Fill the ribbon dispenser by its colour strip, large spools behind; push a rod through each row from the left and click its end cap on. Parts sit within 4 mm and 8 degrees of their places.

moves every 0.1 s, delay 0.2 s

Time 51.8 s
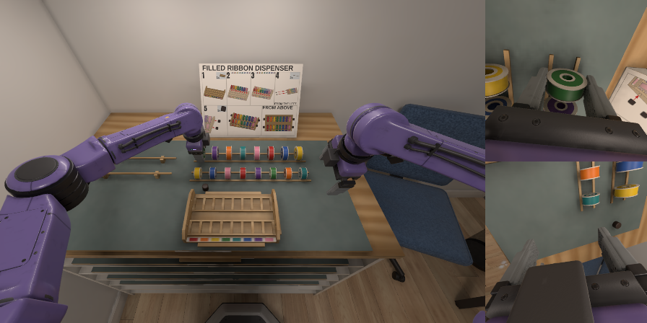C548 R559610334500597526500474597094e624564267 L459641385500597526501474597055e409577304

L500462500
L500463499
L500474499
hold
hold
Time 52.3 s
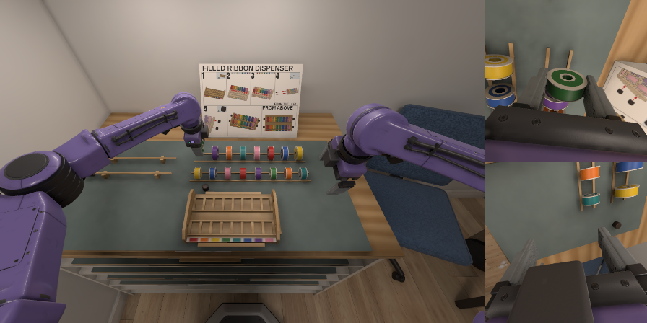C548 R559610334500597526500474597094e624564267 L459631385500597526501474597055e408573304

hold
hold
L508490486e494497497
L517482470e487493493
L528480451
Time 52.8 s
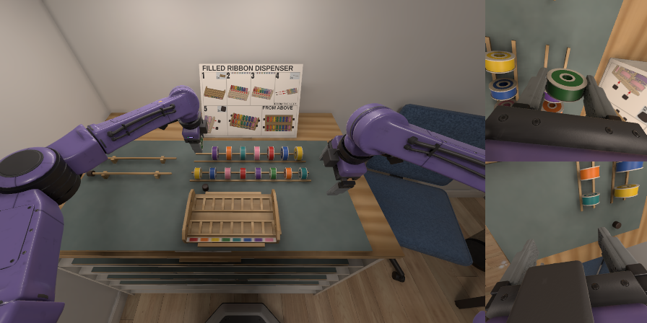C548 R559610334500597526500474597094e624564267 L459627384500597526501474597055e408571304

L535485438500500500500
L540493430e489484492
L542498427e493486494
L542500426e501486498
L541503426e506487501
